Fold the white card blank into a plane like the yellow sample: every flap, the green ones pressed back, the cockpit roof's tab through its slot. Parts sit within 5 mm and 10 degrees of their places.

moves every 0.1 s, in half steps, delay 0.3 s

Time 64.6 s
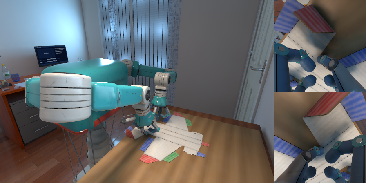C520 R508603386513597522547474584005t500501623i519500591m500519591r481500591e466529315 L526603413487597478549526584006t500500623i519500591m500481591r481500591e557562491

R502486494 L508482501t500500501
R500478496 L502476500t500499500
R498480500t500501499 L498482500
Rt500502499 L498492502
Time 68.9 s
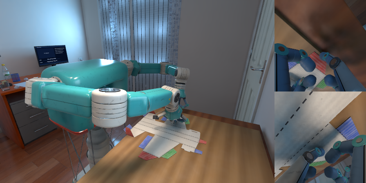C520 R547603407527586543543449574004t500502622i519500591m500519591r481500591e482545333 L558602436487597478550525583013t500507626i519500591m500481591r481500591e553555518

L498502498475502516500t500482490
Rt500483507 L498492496473500516500t500482489
Rt500483507 L495482490475500514500t500481488
Rt500483507 L491474485483500509500t500480487
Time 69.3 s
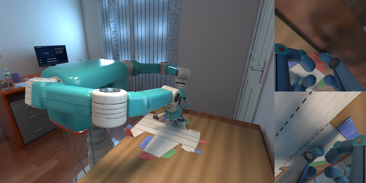C520 R547603407526586544543449574005t500502622i519500591m500519591r481500591e482545333 L558602437481594471549535580011t500505626i519500591m500481591r481500591e551556522

Rt500482507 L489472483
L489478485t500491494
L494488494500500500500t500508506
Rt500483508 L507498511508500497500t500510507
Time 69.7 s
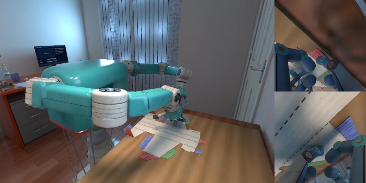C520 R547603407527586544543449574005t500501622i519500591m500519591r481500591e482545333 L557599435476589460546546576000t500488616i519500591m500481591r481500591e550557525

L516510525517500491500t500510506
L514524525523500484500
Rt500482508 L507532513529500482500
L498522496529500482500
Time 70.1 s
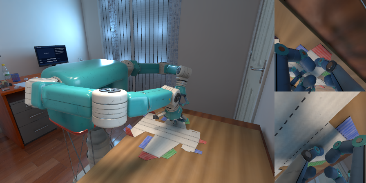C520 R547603407527586544543449574005t500501622i519500591m500519591r481500591e482545333 L558599437478591466547540578002t500497621i519500591m500481591r481500591e550556524

L493504487523500486500
L491490487506500494500
Rt500481507 L491484487487500507500
L493484489477500514500
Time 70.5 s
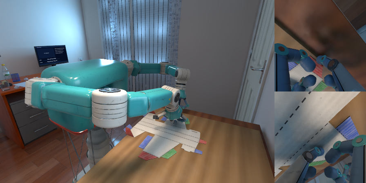C520 R547603407527586544543449574005t500501623i519500591m500519591r481500591e482544333 L559603438490598484551518584006t500501623i519500591m500481591r481500591e553555517

L491486489473502518500
Rt500481508 L487480481471502518500t500493497
L482478473471500518500t500488495
L475482462479500513500t500481492
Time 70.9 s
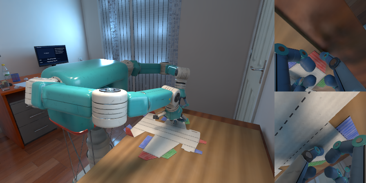C520 R547603407526586544543449574006t500500622i519500591m500519591r481500591e482544333 L558601436483595473549532581016t500511628i519500591m500481591r481500591e552556520

L469492454t500472488
L465504448t500465485e510514473
L463516447t500457482e510516469
L465530448t500450479e506530474
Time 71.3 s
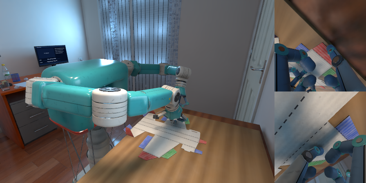C520 R547603408527586543543449574006t500500623i519500591m500519591r481500591e482544333 L556598432478590463546543577037t500531633i519500591m500481591r481500591e552558521

L465542450t500444476
R500500496500500500500 L502500496500500500500
Rt500483507 L502498496500500502500t500438473
Lt500445470
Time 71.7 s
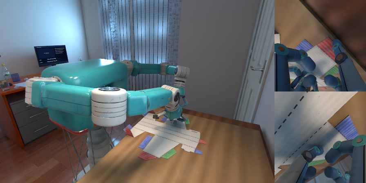C520 R547603408527586543543449574007t500499624i519500591m500519591r481500591e482544333 L554597429481593467547538580047t500541632i519500591m500481591r481500591e553556516

R498506498 Lt500498499
Lt500513511
Lt500515513
Rt500487505 Lt500510508
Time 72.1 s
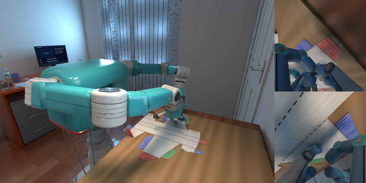C520 R548602407527586544543448574010t500496626i519500591m500519591r481500591e482544333 L554598428481593468547537580000t500481608i519500591m500481591r481500591e554556516

Rt500488504 Lt500507505
hold
Rt500489504
hold
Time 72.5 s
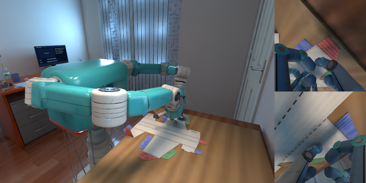C520 R548602407527586544543448574010t500496626i519500591m500519591r481500591e482544333 L554597428481592467547538580003t500497622i519500591m500481591r481500591e553556517

Rt500491504
Rt500491503
Rt500491503
Rt500492503
R485498487496500504500t500493503 L487498491502502498500
R468490472491500507500 L470500476504502496500
R451486455487500509500t500494503 L453500461506500494500
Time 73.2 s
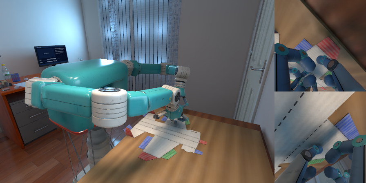C520 R548602407527586544543448574009t500497624i519500591m500519591r481500591e482544333 L554597428481592467547538580005t500500623i519500591m500481591r481500591e553556517

R440488444487500509500 L443502452508500495500
R432492437487500509500t500503499e461468447 L439504450508502495500
R426496433487500509500t500508497e456464447 L439504450508502497500
R422496439487500509500t500508496 L445504454506500496500
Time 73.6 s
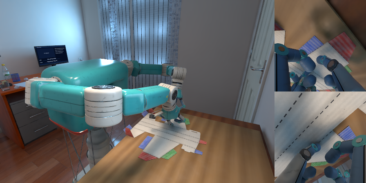C520 R539600398522590537546457578015t500491627i519500591m500519591r481500591e478539326 L546598421483594471548533581005t500500623i519500591m500481591r481500591e556557507

R421496449487500509500 L454506463506500494500
R428504465487500509500t500503498 L469508478
R439504480487500509500 L487500489502502498500
R458504493490500505500
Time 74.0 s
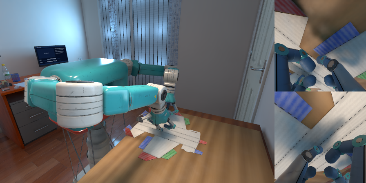C520 R522600384517594528548467581007t500499624i519500591m500519591r481500591e468533315 L534600411486596477550527582005t500500623i519500591m500481591r481500591e557558493

R482502499 L500498502500500500500
L500498502
hold
hold
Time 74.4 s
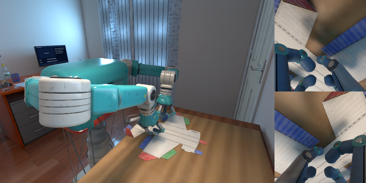C520 R513602381513597522549474583006t500500623i519500591m500519591r481500591e465530313 L533600410487597478551526582005t500500623i519500591m500481591r481500591e558558491

R498502500 L498502500
R498508500 L500510496
R502510498 L502512494
R506508496 L504508494
R510504497t500499501 L507504492
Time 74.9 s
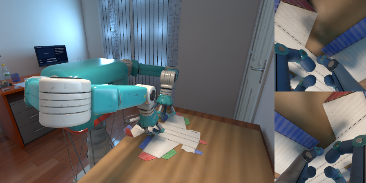C520 R513602381513597522550475583006t500500623i519500591m500519591r481500591e465531313 L533601410487597478551526582005t500500623i519500591m500481591r481500591e557559490

R514502499t500497502 L507500488
R509502493 L501498484500498500500
R497502484500498502500t500495503 L491498481
R492500475 L485498479500498500500t500501500
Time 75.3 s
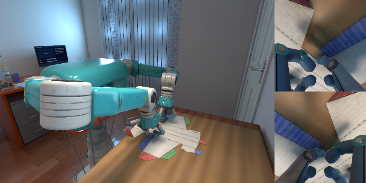C520 R515604381513597522549474583003t500503621i519500591m500519591r481500591e466532313 L534603408486597478550526582005t500499623i519500591m500481591r481500591e557560489

R488500473500498500500t500493504 L485498479500496500500t500502501
R485498481t500492505 L487496489
R485496491500498500500t500491505 L490494503
R488488497 L493486510
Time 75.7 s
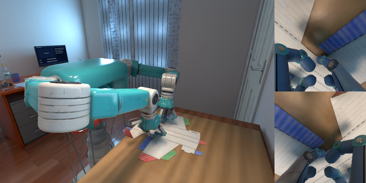C520 R515604377512597522549475584002t500504621i519500591m500519591r481500591e463533311 L533603404487597478549526583005t500499623i519500591m500481591r481500591e557560484

R492480499t500492504 L498478506
R496482500 L498480502t500499500
Rt500501499
Rt500504498
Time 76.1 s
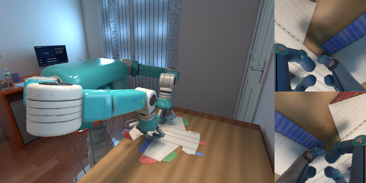C520 R512602375512597523548474584009t500498625i519500591m500519591r481500591e461531309 L531601404487597477548526584007t500501624i519500591m500481591r481500591e557559484

Rt500505498 L500496500
hold
R511496513502500498500t500502499 L509496513502500496500
R530494528508500495500 L522494532508500495500
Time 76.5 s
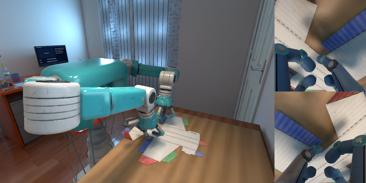C520 R512601375512597523548474584009t500498624i519500591m500519591r481500591e461531309 L531600404487597478548526584006t500500624i519500591m500481591r481500591e557558484

R549494543511500493500e532512526 L537494549513498493500
R559496550513498493500e540514535 L544496557513498493500
R566498557513498493500 L548498563511500493500
R570500561513500493500 L552498568513500493500
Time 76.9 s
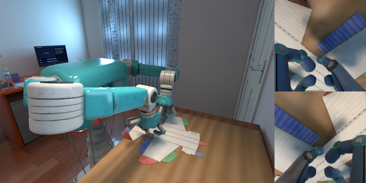C520 R517600379514595526547470583006t500500623i519500591m500519591r481500591e465533312 L534599408489598481549521585006t500500624i519500591m500481591r481500591e558556488

R570500561513500493500 L552498568513500493500
R566500559513500491500 L552500566513498493500
R557502552511500491500 L544502555513498493500
R547506543511500493500 L535506544513500493500
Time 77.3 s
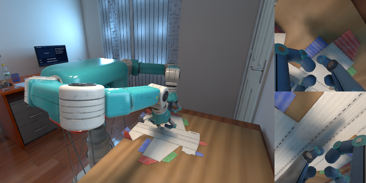C520 R532600392518592535545460580006t500500623i519500591m500519591r481500591e475538322 L546599422495599490549511587006t500500624i519500591m500481591r481500591e557553500

R530510526508500495500 L520510527508500495500
R511514511e505512508 L507514513
R500516502e502506502 L500512502
R498518498e500508500 L498508500
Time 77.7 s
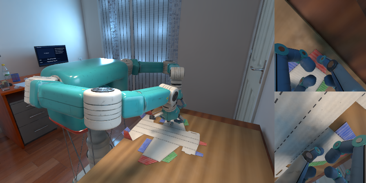C520 R543602403523588543542452577006t500500623i519500591m500519591r481500591e480544330 L555601434500600499549501587006t500500624i519500591m500481591r481500591e556551506

R498516500t500496502
Lt500501500
Rt500493504
L498504498t500501500
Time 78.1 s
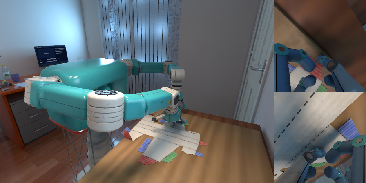C520 R544604403524587544542450576000t500506619i519500591m500519591r481500591e480545330 L555603435501600500548500588005t500499623i519500591m500481591r481500591e556552507

Rt500490506
R498510500t500489507 Lt500501500
R498514500t500488507
Rt500487508
Rt500486509 Lt500501501
Rt500485509
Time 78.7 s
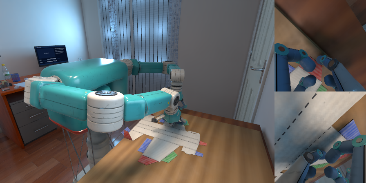C520 R544605403524587544541450576000t500508618i519500591m500519591r481500591e480545330 L555603435501600500548500588006t500500623i519500591m500481591r481500591e556552506

hold
Rt500482509
Rt500481510 L498504498
Rt500480510 L496504494500502502500
Rt500479510 L491504485
R498516500t500478511 L488506477
Rt500477511 L489508481489500507500
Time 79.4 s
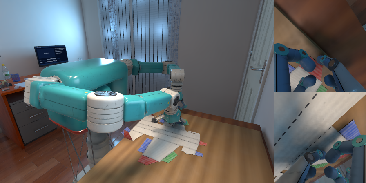C520 R544605403524586544541449576000t500507619i519500591m500519591r481500591e480545330 L555603434501600500549500587006t500501623i519500591m500481591r481500591e556552506

Rt500476511 L495508492477500514500t500497499
Rt500475511 L498508500469502520500
Rt500474511 L500506502466502522500t500495498
Rt500472511 L498504500475500514500t500495498
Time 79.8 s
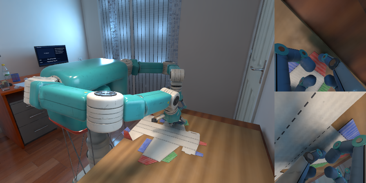C520 R544604403525586544541449576000t500506620i519500591m500519591r481500591e480545330 L554602432497600493549508587010t500504625i519500591m500481591r481500591e556553507

Rt500471512 L496504498487500507500t500495498
Rt500471512 Lt500495498
Rt500470511 L496504494t500495497
Rt500470511 L496504494498500502500t500495497
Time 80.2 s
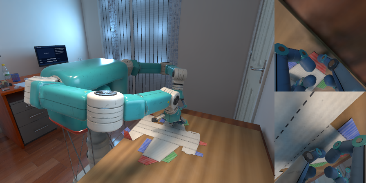C520 R545604404525586544541449576002t500504620i519500591m500519591r481500591e480545330 L554602433488596477547526584008t500502625i519500591m500481591r481500591e553555516

L496502496489500507500e495500514
Rt500469511 L498500498479500513500t500494497
L498492500475500516500
L496482496475500514500t500493496
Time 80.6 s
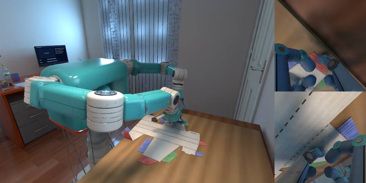C520 R545604404525586545541449576002t500504622i519500591m500519591r481500591e480545330 L554602433486596474547530583008t500502625i519500591m500481591r481500591e553555518

L497478492483500509500
L493480485492502505500
Rt500468510 L491484483t500492495
L489488481
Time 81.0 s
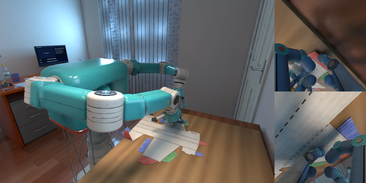C520 R545604404525586545541449576003t500503622i519500591m500519591r481500591e480545330 L554600433478589460544545578008t500502625i519500591m500481591r481500591e550556524

L498498496504500498500
Rt500467511 L511508519515500493500t500499499
L514520525523500488500
L511532515529500484500t500505503
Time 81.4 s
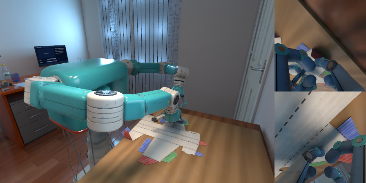C520 R545604404525586545541449576003t500503621i519500591m500519591r481500591e480545330 L553597431478589460544545578000t500493619i519500591m500481591r481500591e551555523

Rt500467511 L502526498529500482500t500506504
L495510488525500484500t500506504
Rt500466511 L493494485511500493500
L493486487494500504500
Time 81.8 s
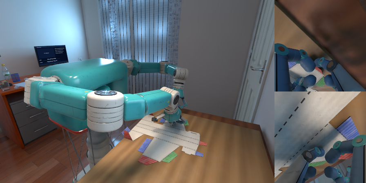C520 R545604404525586545541449576004t500502621i519500591m500519591r481500591e480545330 L555603435488597479548525584003t500497621i519500591m500481591r481500591e553554517

Rt500466511 L495484492481500513500
L495486492473500516500
Rt500465511 L495486488471500516500
L489482479473500516500
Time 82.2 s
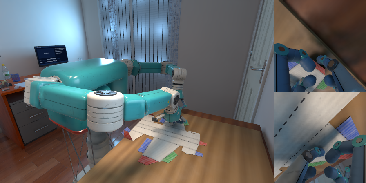C520 R545603404525586545541449576004t500502622i519500591m500519591r481500591e480545330 L554601432487597477548526584006t500500623i519500591m500481591r481500591e554554516

L484486471481500513500
L480492465
L482502465t500499499
L484510469
